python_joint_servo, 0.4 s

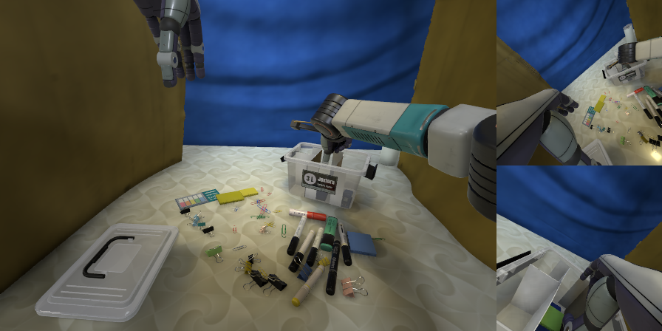R joints 115 14 -110 44 61 -55 71, 876 -182 122, 30 -8 -95, 86 -41 31, 40, tips 15 7 117, 15 88 119, 6 37 86, -9 31 78, -18 32 70. L joints 142 39 -83 98 92 -97 59, 543 121 363, 0 0 -100, -100 0 0, 93, tips 15 10 122, 21 -103 119, 4 -105 123, -13 -106 119, -28 -102 98. Torso joints 187. Camera 203 7 375, 91 7 -40, 8 -100 0
right.servo_j([1.999, 0.248, -1.922, 0.761, 1.058, -0.965, 1.241])
right.gripper.move(0.040)
right.move_thumb(0.015, 0.007, 0.117)
right.move_index(0.015, 0.088, 0.119)
right.move_middle(0.006, 0.037, 0.086)
right.move_ring(-0.009, 0.031, 0.078)
right.move_little(-0.018, 0.032, 0.070)
left.servo_j([2.476, 0.683, -1.454, 1.711, 1.607, -1.699, 1.031])
left.gripper.move(0.093)
left.move_thumb(0.015, 0.010, 0.122)
left.move_index(0.021, -0.103, 0.119)
left.move_middle(0.004, -0.105, 0.123)
left.move_ring(-0.013, -0.106, 0.119)
left.move_little(-0.028, -0.102, 0.098)
torso.move(0.187)

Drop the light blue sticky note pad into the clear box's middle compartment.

right.servo_j([2.135, 0.347, -1.877, 0.931, 1.142, -1.090, 1.151])
right.gripper.move(0.044)
right.move_thumb(0.017, 0.004, 0.122)
right.move_index(0.015, 0.090, 0.122)
right.move_middle(0.006, 0.037, 0.087)
right.move_little(-0.017, 0.032, 0.071)
